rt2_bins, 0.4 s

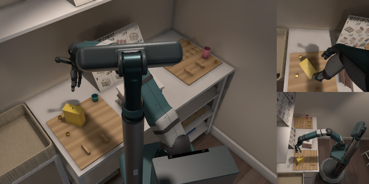R 555 358 1022, -44 26 -86, 85 -17 -49, 66, tips 15 6 125, 21 88 125, 4 87 126. Base. Camera -434 239 1980, 67 -14 -73, -20 -98 0

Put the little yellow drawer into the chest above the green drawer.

0 129 127 128 128 128 128 80 128 128 128 128 128 128 128 128 128 132 128 135
